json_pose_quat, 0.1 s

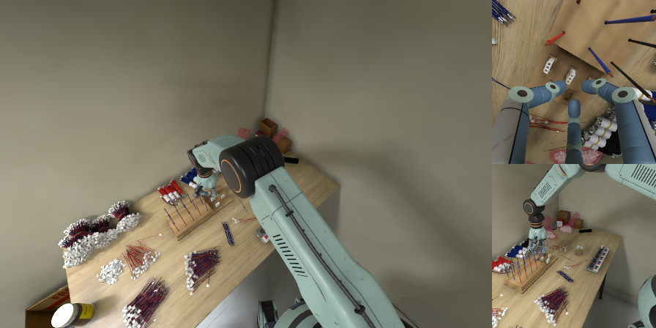R 505 352 73, 0 0 -100, 79 62 0, 24, tips 0 -20 146, 17 10 147, -17 10 146. Base. Camera 49 206 796, 65 -3 -76, -5 -100 0
{"arm": {"position": [0.505, 0.352, 0.073], "rotation": [0.002, -0.437, -0.899, 0.001], "gripper": 0.024, "thumb": [0.000, -0.020, 0.146], "index": [0.017, 0.010, 0.147], "middle": [-0.017, 0.010, 0.146]}, "base": [0.000, 0.000, 0.000]}

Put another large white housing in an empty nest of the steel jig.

{"arm": {"position": [0.505, 0.351, 0.062], "rotation": [0.002, -0.437, -0.899, 0.000]}}
